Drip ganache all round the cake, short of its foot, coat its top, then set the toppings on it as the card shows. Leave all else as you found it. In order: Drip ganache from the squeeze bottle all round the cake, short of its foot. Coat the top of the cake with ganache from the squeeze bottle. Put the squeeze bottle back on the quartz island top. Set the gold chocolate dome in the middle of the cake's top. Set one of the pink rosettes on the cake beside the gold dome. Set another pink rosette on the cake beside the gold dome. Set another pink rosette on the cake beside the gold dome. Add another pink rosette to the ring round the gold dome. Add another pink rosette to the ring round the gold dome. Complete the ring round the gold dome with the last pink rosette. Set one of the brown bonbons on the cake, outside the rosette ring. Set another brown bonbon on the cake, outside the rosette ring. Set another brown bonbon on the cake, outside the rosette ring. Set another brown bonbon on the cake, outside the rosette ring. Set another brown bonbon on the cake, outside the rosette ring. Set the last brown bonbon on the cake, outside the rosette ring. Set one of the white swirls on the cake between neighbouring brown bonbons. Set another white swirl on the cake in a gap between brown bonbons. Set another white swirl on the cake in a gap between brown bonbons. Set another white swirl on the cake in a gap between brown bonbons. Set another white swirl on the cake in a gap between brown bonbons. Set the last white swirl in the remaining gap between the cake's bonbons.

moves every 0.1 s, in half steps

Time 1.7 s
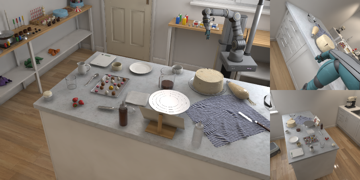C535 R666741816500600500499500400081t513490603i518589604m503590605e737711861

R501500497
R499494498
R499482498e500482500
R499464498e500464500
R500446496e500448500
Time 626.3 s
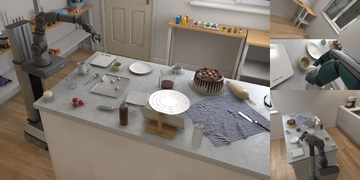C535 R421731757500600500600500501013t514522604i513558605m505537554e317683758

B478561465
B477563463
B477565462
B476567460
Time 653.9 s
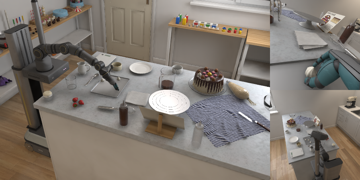C535 R466788670538591519545500411022t513515604i513563605m505536562e367728717

R500500500
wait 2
Rt500503500i500498500
Rt500505500i500496500
Rt500505500
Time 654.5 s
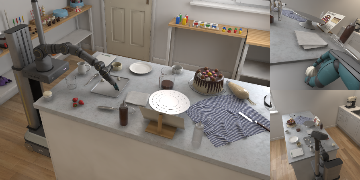C535 R467789670538591519545500411018t513518604i513561605m505536562e367728717

Rt500505500i500496500
Rt500504500i500496500
Rt500501500i500498500
Rt500503499i500497499
Rt501506499i501494499m500500497
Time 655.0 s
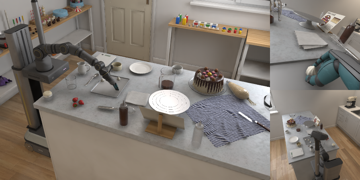C535 R467789670538591519545500411015t513520605i513559605m505536562e367728717

hold
Rt500506499i501494499
Rt500507499i501493499m500500497
hold
Rm500500497
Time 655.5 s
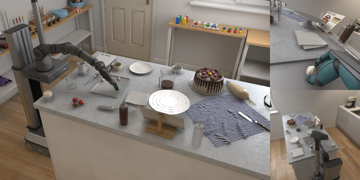C535 R467789670538591519545500411013t513521605i513558605m505537558e367728717

Rm500500497
hold
R500494500
R500476500
R500448500
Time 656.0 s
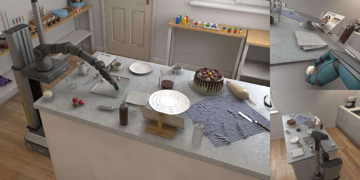C535 R467787670538591519545500411013t513521605i513558606m505537555e367728717

R496414506501496502500
R490388517499492503500
R482376539498482505500
R472376561495472509500
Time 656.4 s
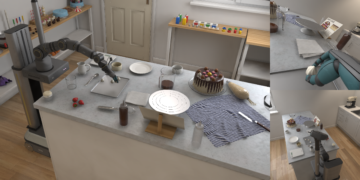C535 R465771673536591520549500413013t513522605i513558606m505537555e364720718

R463386580492462512500
R457396596490454513500
R453410606487448515500
R450418614487442515500
